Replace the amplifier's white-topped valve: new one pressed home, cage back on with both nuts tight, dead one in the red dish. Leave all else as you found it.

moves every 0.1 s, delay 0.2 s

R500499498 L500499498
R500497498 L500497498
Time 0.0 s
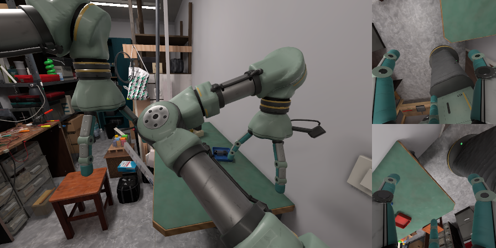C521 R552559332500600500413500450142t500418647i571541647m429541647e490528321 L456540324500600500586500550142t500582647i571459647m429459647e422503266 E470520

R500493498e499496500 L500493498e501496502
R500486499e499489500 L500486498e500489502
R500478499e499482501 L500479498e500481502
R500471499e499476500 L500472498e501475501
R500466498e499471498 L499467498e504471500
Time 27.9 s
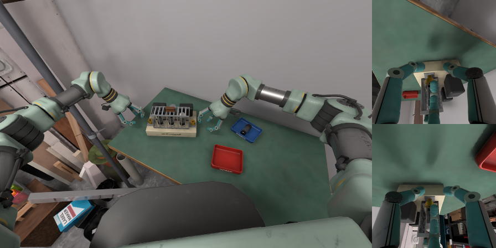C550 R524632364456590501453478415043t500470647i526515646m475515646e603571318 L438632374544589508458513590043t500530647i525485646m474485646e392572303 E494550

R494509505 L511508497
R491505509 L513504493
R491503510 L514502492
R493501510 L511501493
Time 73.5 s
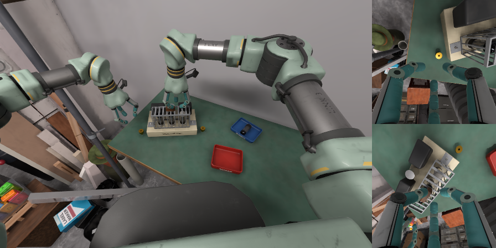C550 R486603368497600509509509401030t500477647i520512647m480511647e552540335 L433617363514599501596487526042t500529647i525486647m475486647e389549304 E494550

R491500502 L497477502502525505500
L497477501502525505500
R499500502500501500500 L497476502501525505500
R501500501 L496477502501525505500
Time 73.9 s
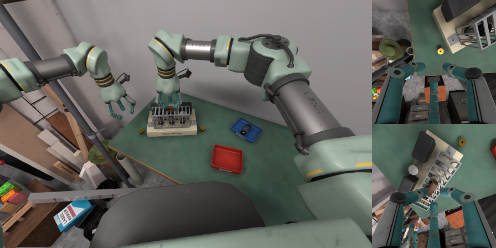C550 R482603368499600510506510401030t500477647i520512647m480511647e548540335 L431610363509600501600491502042t500529647i525486647m475486647e390544304 E494550

L496478502500525505500
L497478502500524505500
L497481501500521504500
L498484502500517503500
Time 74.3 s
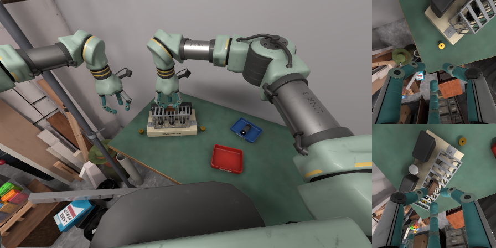C550 R481603368499600510505510401030t500477647i520512647m480511647e547540335 L429602363504600500596497472042t500529647i525486647m475486647e391536305 E494550

L499488501500513503500
L500491502500509502500
hold
L501497502500503501500
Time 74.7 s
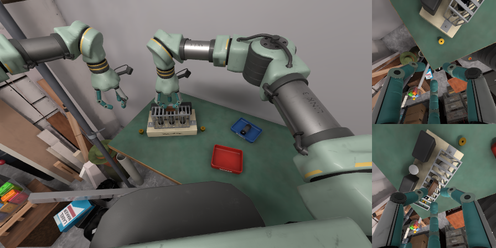C550 R481603368499600510505510401030t500477647i520512647m480511647e547540335 L428598363501600500590499457042t500529647i525486647m475486647e392533304 E494550

hold
hold
hold
R502507502
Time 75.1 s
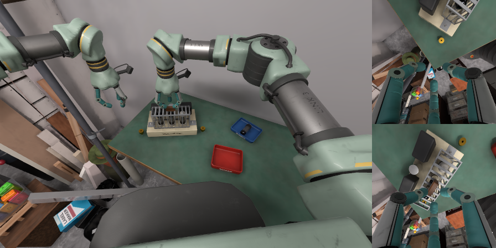C550 R481603368499600510505510401030t500477647i520512647m480511647e547540335 L428597364500600500589500454042t500529647i525486647m475486647e392532304 E494550

R502513502500499499500
R503519503
R502520503
R502518503
R502514502
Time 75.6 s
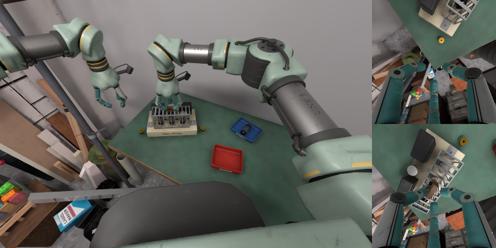C550 R481607368500600510506510401030t500477647i520512647m480511647e546542335 L428597364500600500589500454042t500529647i525486647m475486647e393532304 E494550

R502508502
hold
hold
Rt500505500i496498500m504497500
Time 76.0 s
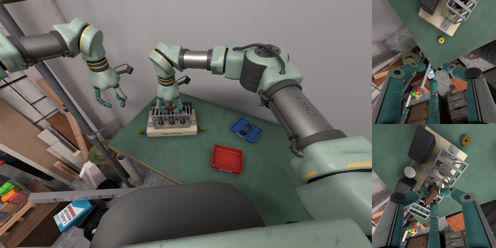C550 R481611368500600510506510401030t500477647i520512647m480511647e546545335 L428597364500600500589500454042t500529647i525486647m475486647e393532304 E494550

Rm505497500
Rt500505500i495497500m505497500
Rt500500499i495497500m505497500
Ri495497500m505497500
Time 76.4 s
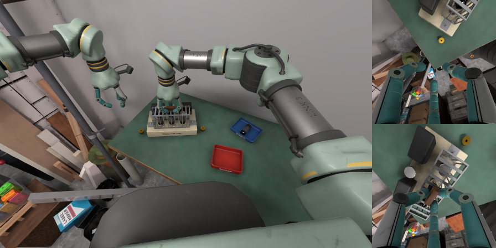C550 R481611368500600510506510401022t500481647i517510647m484509647e546545335 L428597364500600500589500454042t500529647i525486647m475486647e393532304 E494550

Rt500500499i495497499m506496499
Ri495497499m506496499
Rt500501500i495497500m506496499
Rt500501500i496497500m501499499
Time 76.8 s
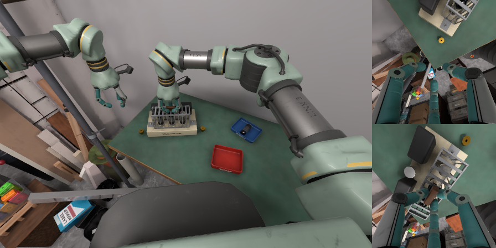C550 R481611368500600510506510401016t500479647i512507647m489507647e546545335 L428597364500600500589500454042t500529647i525486647m475486647e393532304 E494550

Rt500501500i495496500m500499499
Ri494496499
Rt500503499i497497498m503497499
Rt500507497i493494494m508494496
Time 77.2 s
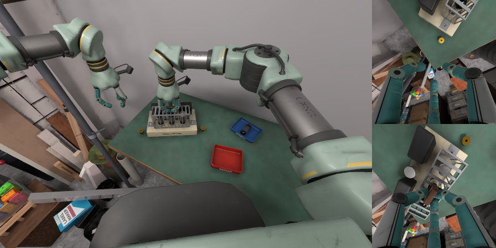C550 R481611368500600510506510401013t500478647i508506648m490506647e546545335 L428597364500600500589500454042t500529647i525486647m475486647e393532304 E494550

Rt500512495i489492491m513492492
Rt500513494i487491491m513492491
R501495501
R501490501t500512495
R501481501
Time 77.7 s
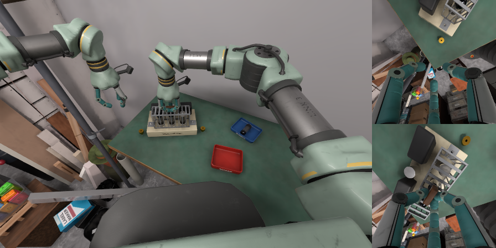C550 R481611368500600510506510401008t500479647i505505646m493505646e546545335 L428597364500600500589500454042t500529647i525486647m475486647e393532304 E494550

R502474502
R502464502
R502458502
R502456502
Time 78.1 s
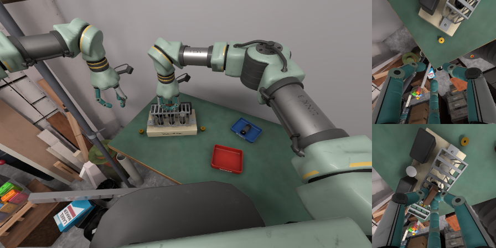C550 R481607368500600510506510401008t500480647i505505646m494505645e546542335 L428597364500600500589500454042t500529647i525486647m475486647e393532304 E494550

R502459501
R502467501
R501474501
R501481501
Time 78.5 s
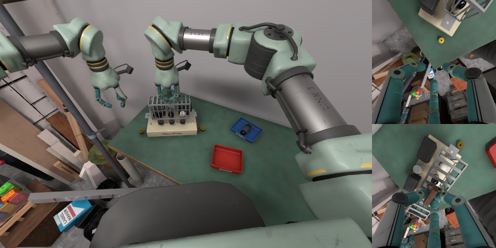C550 R481594368500600510506510401008t500480647i505505646m494505645e546534334 L428597364500600500589500454042t500529647i525486647m475486647e393532304 E494550

R502487502
R502492502
hold
hold
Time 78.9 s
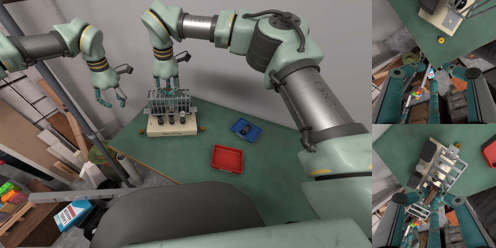C550 R481587368500600510506510401008t500480647i505505646m494505645e545529333 L428597364500600500589500454042t500529647i525486647m475486647e393532304 E494550

hold
R510499504499501501500 L509501502
R520499508499503501500 L519503503
R538499514500506500500 L536507505
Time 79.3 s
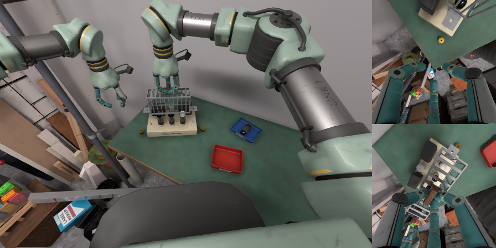C550 R482586368500600510506510401008t500480647i505505646m494505645e546529332 L428597364500600500589500454042t500529647i525486647m475486647e393532305 E494550

R553499520500509500500 L551511507
R565499525500512500500 L563514508
R570499528499513500500 L569515508
R572499530499513500500 L571515508
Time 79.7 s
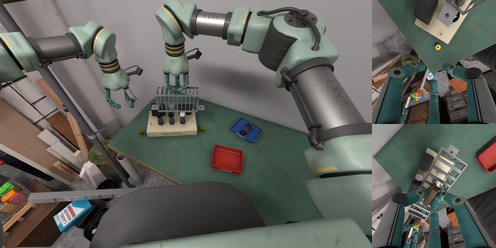C550 R493586372500600510499510400008t500480647i505505646m494505645e552529333 L438600365500600500589500454042t500529647i525486647m475486647e397533308 E494550

R571500532500513500500 L571515508
R567503533500513500500 L572515509
R561508534500513500500 L572516508
R551519532500513500500 L571515508
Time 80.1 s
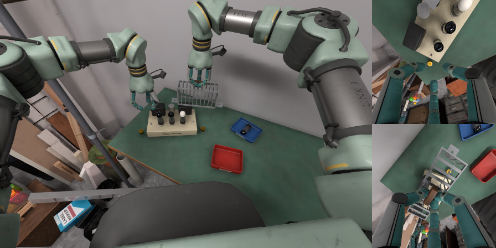C550 R517586383502600509483509402008t500480647i505505646m494505645e569529331 L463605367499600500589501454042t500529647i525486647m475486647e416537318 E494550

R542531530500513500500 L567515507e555518513
R532547527500513500500 L558512507
R524557524500513500500 L548511506
R516559520501511499500 L536508505
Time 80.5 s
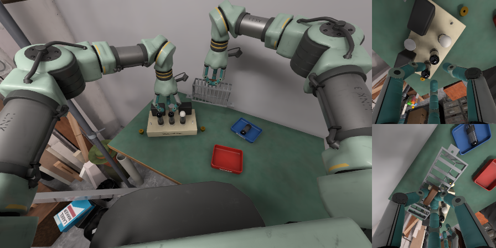C550 R531595392503600508469509405008t500480647i505505646m494505645e572535332 L483610369500600500589500454042t500529647i525486647m475486647e434542322 E494550

R511553516501509499500 L528506504
R508542512501506500500 L520504503
R505534508500505500500 L514503503
R504527505
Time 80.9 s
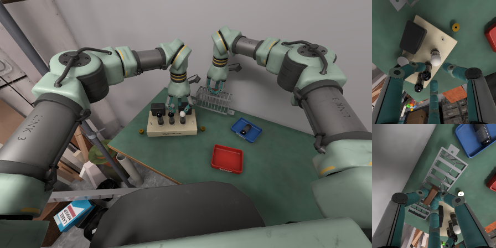C550 R535610397505600508460509409008t500480647i505505646m494505645e570544333 L492612370500600500589500454042t500529647i525486647m475486647e442544323 E494550

R503523504 L505501502
R503519503
R502514502t500509496i491494494m509494494 L503500502499500500500
R502509501t500503499i497498498m503498498
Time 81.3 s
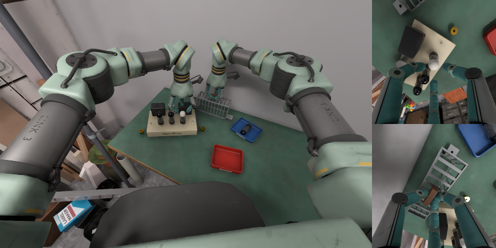C550 R535619398505600508457509410008t500480647i505505646m494505645e568551334 L494612371500600500589500454042t500529647i525486647m475486647e445544323 E494550

Rt500499500i501500500m499500500
Rt500498500i502501500m498501500
Rt500497500i503501500m497501500
Rt500496500i504502500m497502500
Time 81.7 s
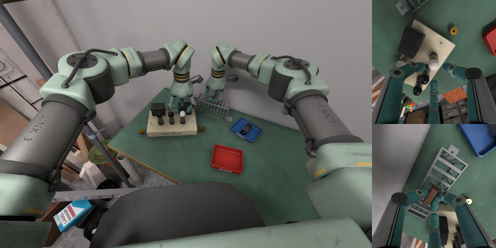C550 R535622398505600508457509410011t500477647i507506646m492506646e568553334 L495612371500600500589500454042t500529647i525486647m475486647e446544323 E494550

Rt500495499i513506500m489505500
Rt500498500m490505501
Rt500502500i509504501
Rt500504500i504501501
hold
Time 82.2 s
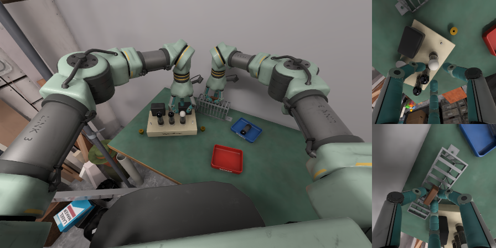C550 R535622398505600508457510410029t500473647i518511646m483511646e568553334 L495612371500600500589500454042t500529647i525486647m475486647e446544323 E494550

Rm499500500
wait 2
R502494501 L503506502
R503487500500499501500t500496500i504502500m496502500 L503513503
R507482496500496501500t500488500i511506500m489506500 L503520503501499500500
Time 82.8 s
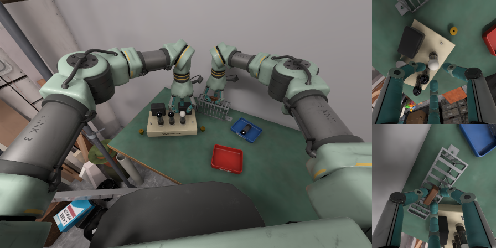C550 R535622398505600508457510410030t500477647i520511647m481511647e568553334 L495612371500600500589500454042t500529647i525486647m475486647e446544323 E494550

R514483491499492500500t500488500m489506500 L502522503
R525489483498486500500 L502522503
R534494477497480499500i503502500 L502520502
R541499473497476499500 L503517502
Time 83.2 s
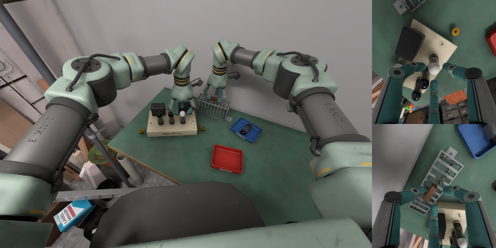C550 R537617396504600509462510408051t500466647i529516647m471517647e574549333 L495618371500600500589500455042t500529647i525486647m475486647e446549323 E494550

R544500471497474499500 L503512501t500495500i496502500m504503500
R545500470497474500500 L503507502i495502500m505503500
R545501470496474500500 Lt500494500i495503500m505503500
R544501470496474500500 Lt500495500i495503500m505503500
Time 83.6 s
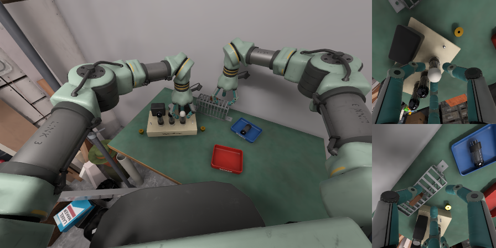C550 R547616389504600507483508402055t500464647i531517647m469518647e586547329 L495623371500600501589500455040t500528647i524486647m476486647e446551324 E494550

R544501471496474500500 Lt500495500i495503500m505503500
R543502471497474500500 Lt500495500i495503500m505503500
R542504472497474500500 Lt500500499i495503500m501500500
R539508474497474500500 Lt500497499i498501499m503502498
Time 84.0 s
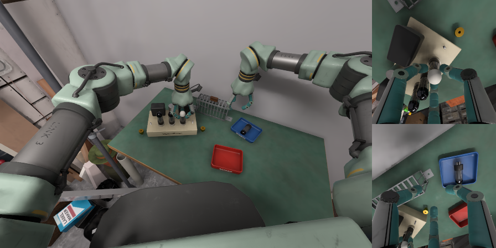C550 R561616379503600505511505401055t500464647i531517647m469518647e601545322 L495623371500600501589500455027t500521647i518489647m481489647e446552324 E494550

R536511477497474501500 Lt500488494i487508492m516509491
R530518481497474501500 Lt500479490i478513485m525515484
R525523485497475501500 Li477513485m525515484
R517529490497477501500 L502498502
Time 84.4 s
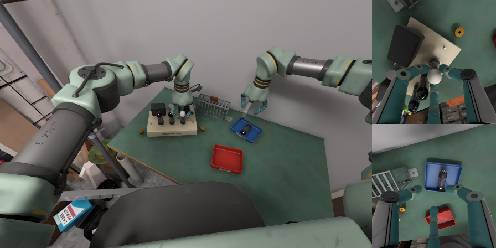C550 R574618369502600503542502409055t500464647i531517647m469518647e614545312 L495624371500600501589500455023t500520646i516491646m483490647e446552324 E494550

R511532495498480501500 L502495502m524514485
R506530499499483501500 L502493502
R504526500499487501500 L502490502t500479490i476513485m526515484
R503518501499491500500 L502486502t500477488i473515482m528517481
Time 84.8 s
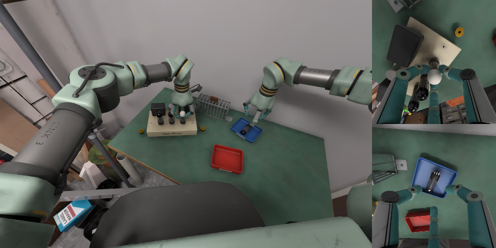C550 R578627366500600500563500423055t500464647i531518647m469518647e616549310 L495623371500600500589500455022t500519646i516491646m483490647e446552324 E494550

R503513501499494500500 L503484502t500475486i471517478m531519477
L503481502t500474485i469518477m532520476
L503484501t500476487i472516480m530519479
L503486501t500482491i478513486m524515485
